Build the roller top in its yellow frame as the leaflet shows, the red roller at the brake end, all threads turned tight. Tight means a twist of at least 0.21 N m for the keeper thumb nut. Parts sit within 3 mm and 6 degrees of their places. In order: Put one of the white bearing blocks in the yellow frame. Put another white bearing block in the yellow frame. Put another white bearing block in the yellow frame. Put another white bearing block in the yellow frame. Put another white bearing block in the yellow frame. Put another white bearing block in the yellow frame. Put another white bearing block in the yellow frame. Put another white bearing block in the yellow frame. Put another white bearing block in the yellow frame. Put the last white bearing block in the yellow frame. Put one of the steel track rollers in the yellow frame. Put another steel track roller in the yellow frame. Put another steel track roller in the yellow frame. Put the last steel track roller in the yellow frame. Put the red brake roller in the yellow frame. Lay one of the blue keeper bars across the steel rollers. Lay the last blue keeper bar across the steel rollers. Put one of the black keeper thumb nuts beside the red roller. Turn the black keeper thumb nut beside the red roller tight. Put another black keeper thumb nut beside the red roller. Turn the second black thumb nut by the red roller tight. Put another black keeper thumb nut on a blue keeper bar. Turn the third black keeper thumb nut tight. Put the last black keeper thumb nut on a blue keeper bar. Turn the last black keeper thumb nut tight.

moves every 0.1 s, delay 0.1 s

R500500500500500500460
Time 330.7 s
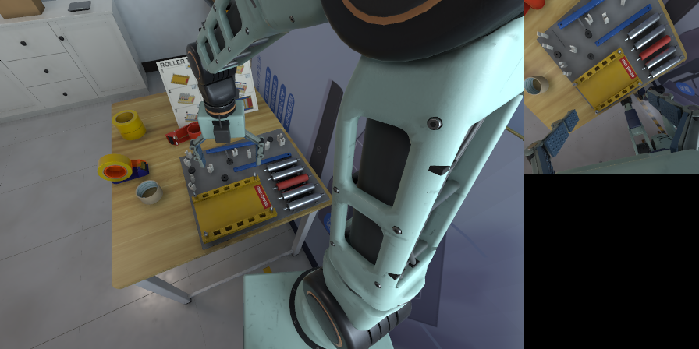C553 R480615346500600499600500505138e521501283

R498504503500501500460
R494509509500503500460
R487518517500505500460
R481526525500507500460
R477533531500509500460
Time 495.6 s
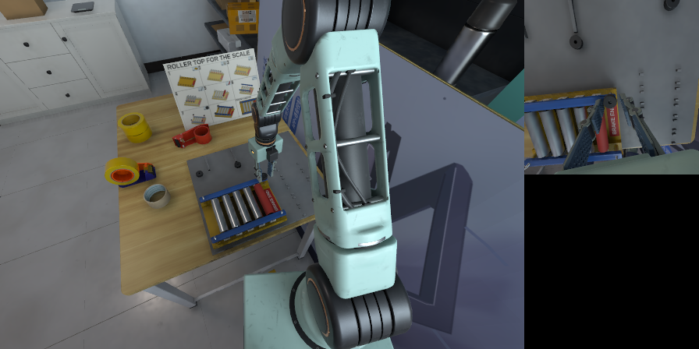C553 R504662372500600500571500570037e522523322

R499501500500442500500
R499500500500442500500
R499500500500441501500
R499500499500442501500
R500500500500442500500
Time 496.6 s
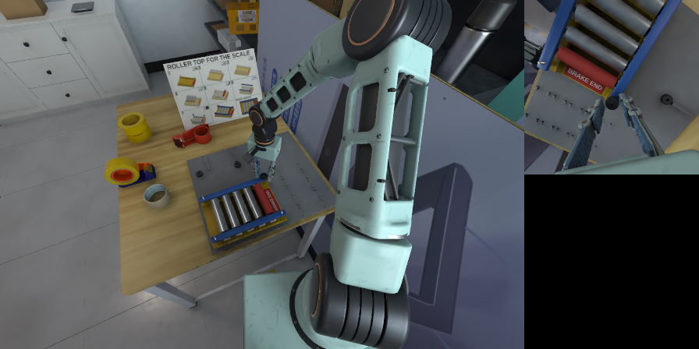C553 R504662372500600500404501527027e543528328

hold
R500500500500499500500
R500500500500500500495
hold
R500500500500504500500
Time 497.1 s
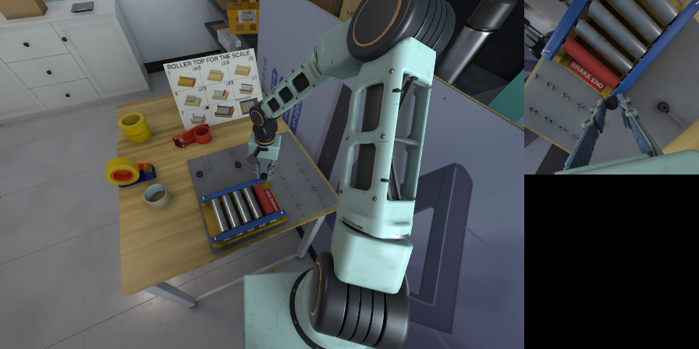C553 R504662372500600500403500522027e544528328

R500500500500525500500
R501500500500548500500
R501500500499557500500
R502500500499558500500
R502500500499559499500
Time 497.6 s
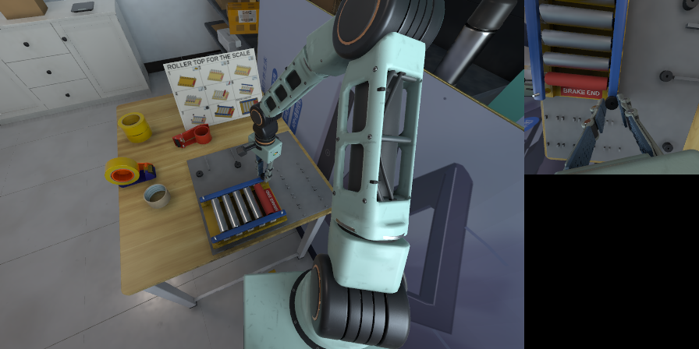C553 R504662372499600500449500586027e536525326

R503500499499560499500
R503501499499560499500
R504501499499559499500
R504501499499558499500
R504501499499558499500
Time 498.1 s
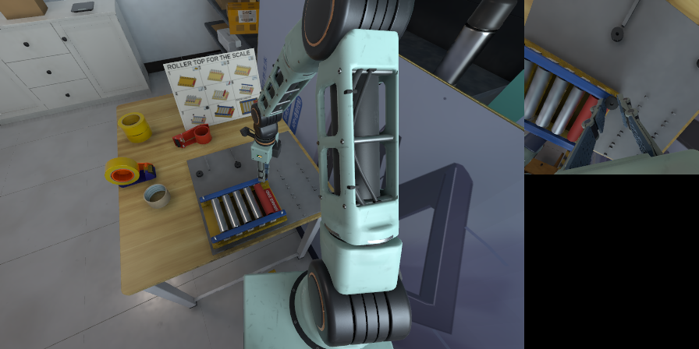C553 R503662373499600501555500583027e525523323

R504501499498559499500
R505501498498559499500
R505501498499559499500
R505501498499560499500
R505501498499559499500
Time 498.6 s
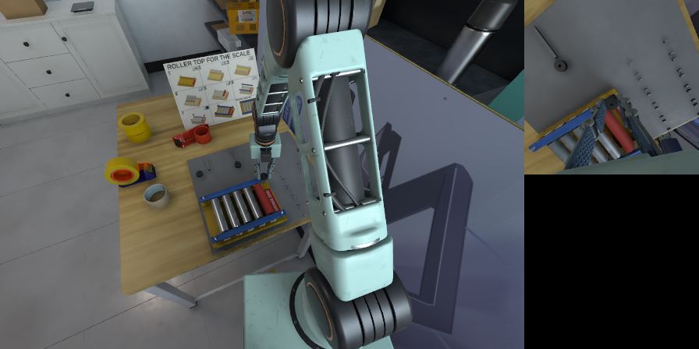C553 R503662373499600501599501485027e513523320

R505501498500558499500
R505501498500559499500
R506500499500559499500
R506500499500559499500
R506500499500559499500
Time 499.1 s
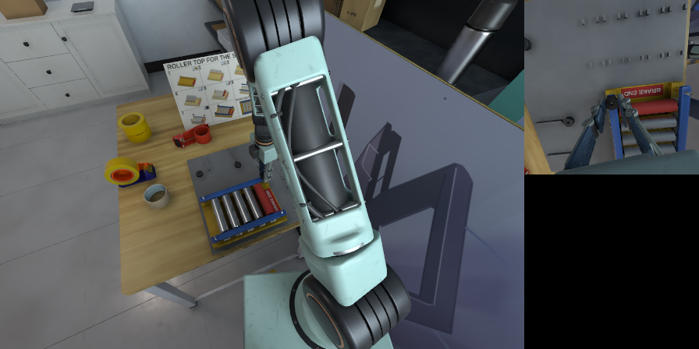C553 R503662372499600500530501405027e502524316

R506500499500559499500
R506500500500559499500
R507500500500559498500
R507500500500556498510
R507500501500537498500
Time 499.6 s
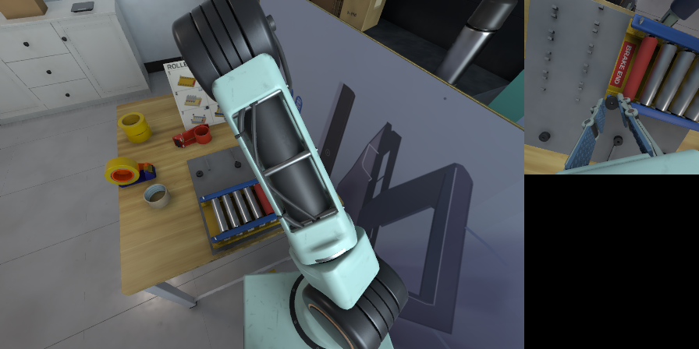C553 R503662372499600500429499430030e491528313

R505500501500512498500
R502501500500480499500
R502501501500454499500
R501501500500442499500
R500500500499440500500
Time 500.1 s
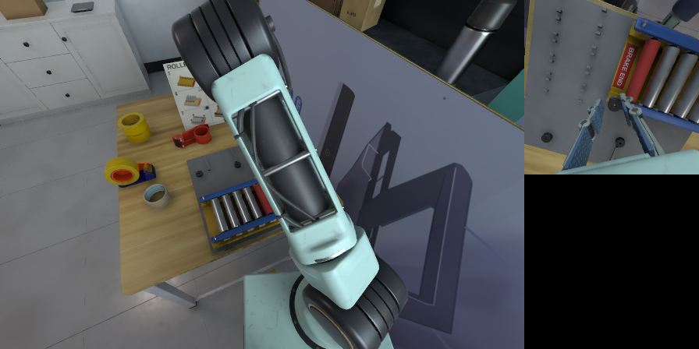C553 R504663372500600501465501406037e494527314

R499500499499441500500
R499500500500442500500
R499500500500441500500
R499500500499441500500
R499500500499441500500
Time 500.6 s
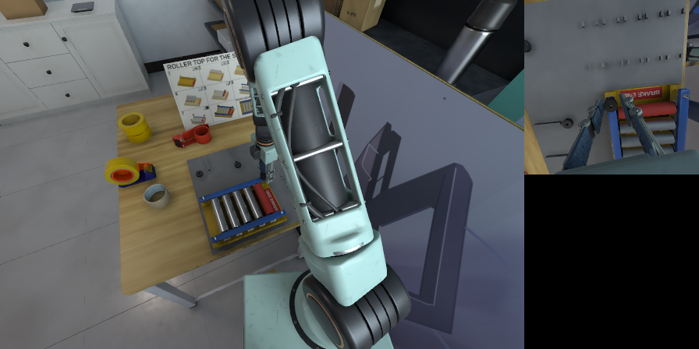C553 R504663372500600500570500428037e506523318

R499500500500441500500
R499500499500442500500e517498505
R499500499499441500500
R499500499499442500500
R500500500500442500500
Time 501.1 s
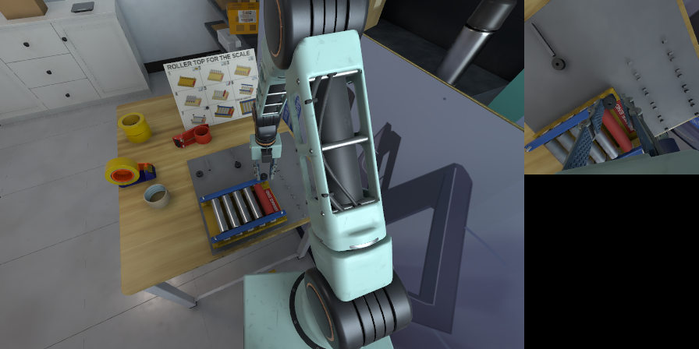C553 R504663372500600500598500521037e515523320

R499500500500441500500
R499500500500442500500
R499500500500442501500
R499500499500441501500
R499500500500441500500
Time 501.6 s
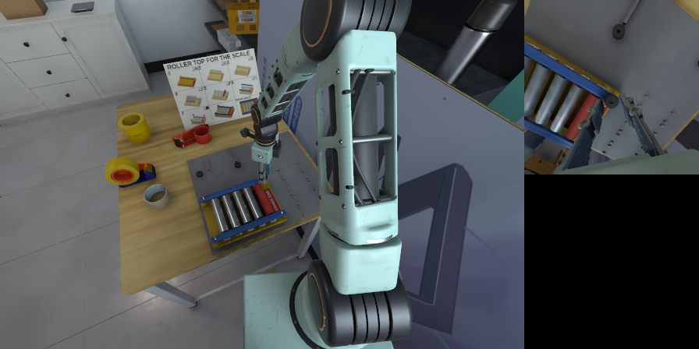C553 R504663372500600500513500599037e529524324

R499500500500442500500
R500500500500442500500
R500500500501441500500
R499500500501442500500e518506504
R499500500500445500463
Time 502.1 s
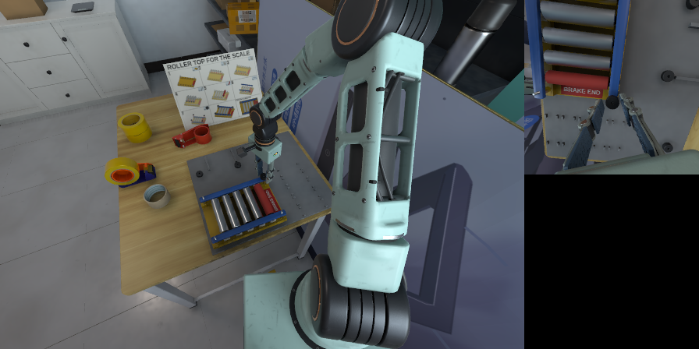C553 R504663372501600500416500555037e540527327

R500500499500463500500
R500500500500484501500
R499500500500495501500
hold
hold
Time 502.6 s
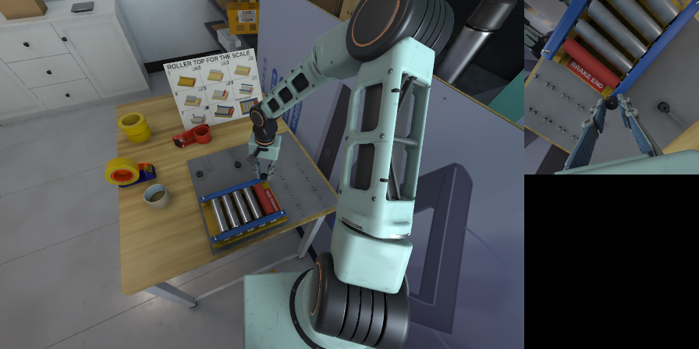C553 R504663372500600500402500522027e544528328

hold
hold
R500500500500525500500
R500500500499550500500
R501500500499559500500
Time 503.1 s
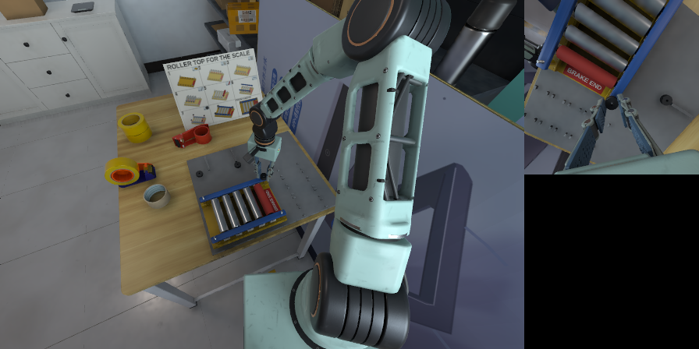C553 R504663372500600500411500546026e542528328

R501500500499559500500
R502500499499559499500
R502500499499559499500
R503500499499559499500
R503501499499560499500
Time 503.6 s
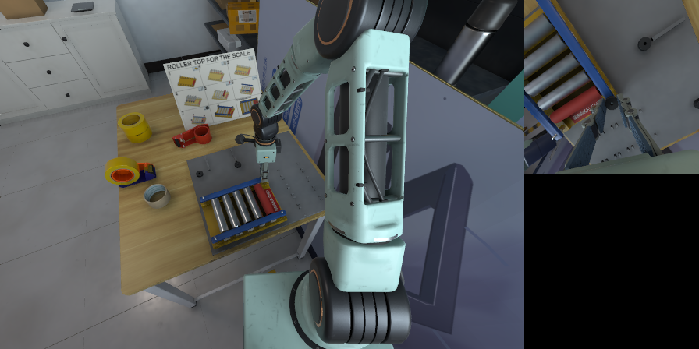C553 R503663372499600501515499599026e529523324

R504501499498559499500
R504501499498559499500
R504501499499559499500
R504501499499559500500
R505501498499558500500
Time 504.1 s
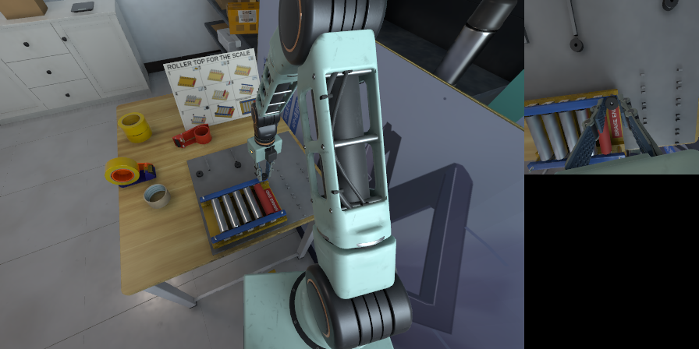C553 R503663373499600501595501530026e517523321

R505501498499559500500
R505501498499559499500
R505501498499559499500
R505501499500559499500
R505501499500559499500
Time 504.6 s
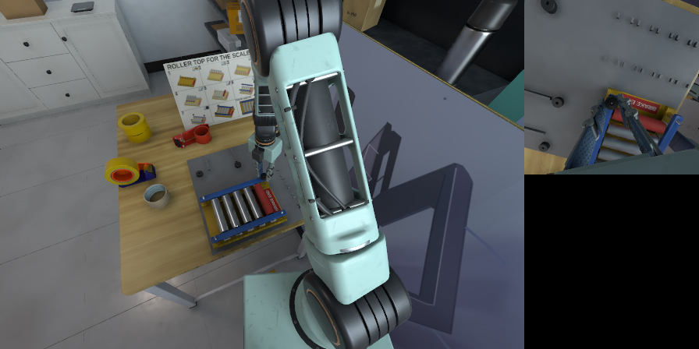C553 R503663372499600501576501435026e509523318

R506501499500559499500
R506501499500556499500
R506500499500545499500
R506500500500532498500
R506500500500527498500
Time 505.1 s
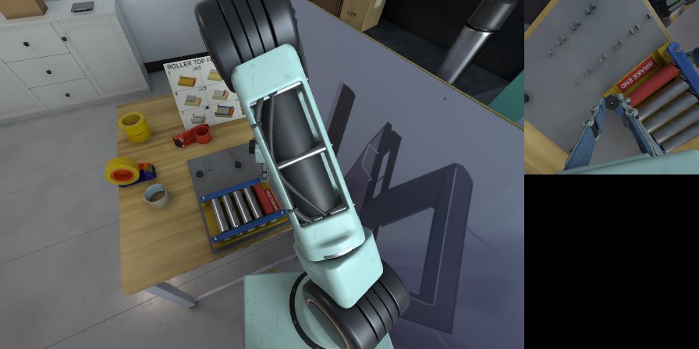C553 R503663372499600501484500401026e497526315

R506500500500525499500
R506500500500525499500
R507500500500525499500
R507500500500525498500
R507500501500525498500
